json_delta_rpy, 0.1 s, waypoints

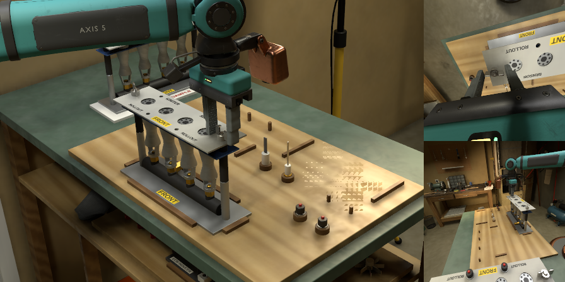R 669 -174 1054, 0 -1 -100, -24 97 -1, 46. Camera 218 -1101 1608, 37 79 -48, 89 -44 -5

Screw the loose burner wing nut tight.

{"arm": {"position": {"x": -0.1, "y": 0.1, "z": 0.1}, "rotation": {"roll": 0.3, "pitch": 0.1, "yaw": 30.5}}}
